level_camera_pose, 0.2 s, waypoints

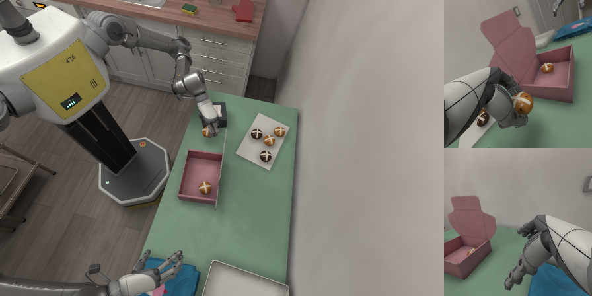R -155 797 1, 31 71 63, 94 -31 -12, 104, tips 9 -10 133, 25 112 135, 6 113 135, -11 113 131. L -17 846 524, 5 98 -20, -59 19 79, 50, tips 13 -17 134, 26 -83 135, 7 -83 135, -11 -45 64. Base. Camera 976, 5 89 45, 100 -6 0
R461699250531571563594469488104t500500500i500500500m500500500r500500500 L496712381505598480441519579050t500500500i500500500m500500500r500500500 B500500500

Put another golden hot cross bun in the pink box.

L493712367506598481444519580034t500495499i500502500m500503499
